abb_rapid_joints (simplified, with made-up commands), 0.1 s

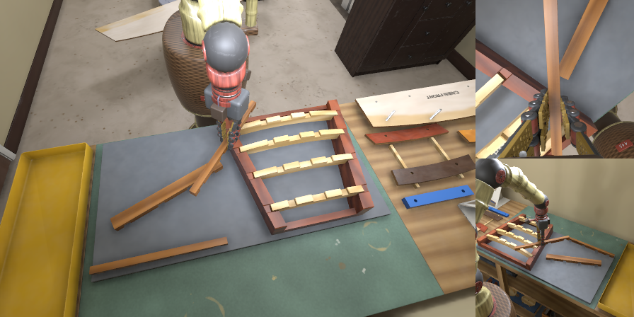R joints -10 9 30 96 -1 45 40, 559 89 144, 0 -1 -100, -50 -87 1, 17. Torso joints 246. Base. Camera 942 99 684, -51 2 -86, 4 100 1
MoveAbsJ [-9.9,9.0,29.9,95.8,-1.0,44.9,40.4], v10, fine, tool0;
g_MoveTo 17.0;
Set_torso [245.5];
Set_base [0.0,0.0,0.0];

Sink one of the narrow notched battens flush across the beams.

MoveAbsJ [-12.8,10.6,29.4,94.1,-0.1,45.9,33.7], v200, fine, tool0;
g_MoveTo 7.6;
Set_base [0.0,0.1,0.0];
